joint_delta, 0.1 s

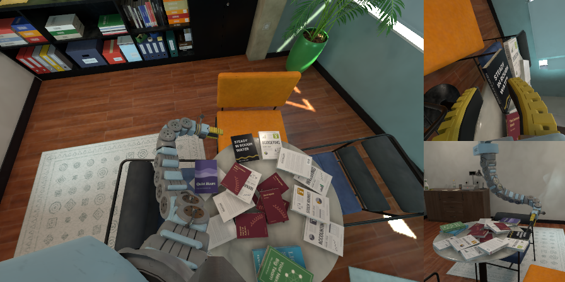R joints -28 8 -22 13 77 32 9, 550 257 821, 61 -66 -44, 30 -32 90, 42. Torso joints 288. Base. Camera 261 40 1612, 27 26 -93, 70 -71 0

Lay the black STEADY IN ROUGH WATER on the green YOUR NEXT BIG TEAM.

R485512527477535505570499 T497 B500500500
